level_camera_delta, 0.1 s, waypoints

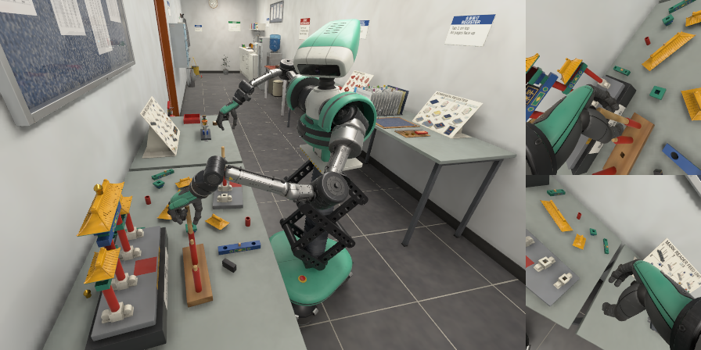R -170 447 1276, 0 100 0, -95 0 -30, 41, tips 15 19 124, 24 75 125, 6 75 125, -10 40 66, -21 39 59. L -212 510 601, 0 100 0, 98 0 -20, 29, tips 15 -26 124, 24 -68 125, 6 -70 125, -10 -40 66, -21 -39 59. Base. Camera 672, 2 50 87, 100 -3 0

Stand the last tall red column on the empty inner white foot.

R500500499500500500499t500500500i500499500r500500499l499500499 L500504501500499500497t500499500i500501500m500501500r500500501l500500500 B500500500
